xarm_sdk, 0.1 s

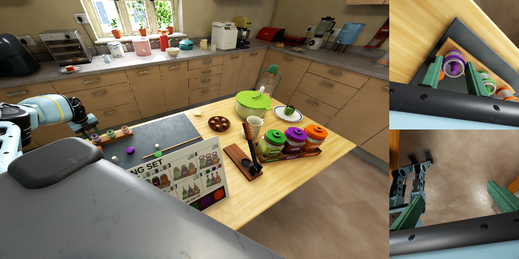R 285 -460 351, -23 0 -97, 0 -100 0, 110. L 321 774 79, 1 0 -100, 98 -21 1, 40. Base. Head 26 44. Camera 119 36 622, 65 32 -70, 44 -90 0
right.set_servo_cartesian([285.3, -459.9, 351.1, 179.9, 13.2, 0.1])
right.set_gripper_position(850)
left.set_servo_cartesian([321.1, 774.5, 79.1, 179.4, -0.2, 77.8])
left.set_gripper_position(307)
base.move(0.0, 0.0, 0.0)
head.move(26.1, 44.1)

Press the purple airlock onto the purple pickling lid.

right.set_servo_cartesian([285.2, -460.0, 351.2, 179.9, 13.2, 0.1])
left.set_servo_cartesian([320.2, 774.1, 99.1, 179.4, -0.2, 77.9])
left.set_gripper_position(222)
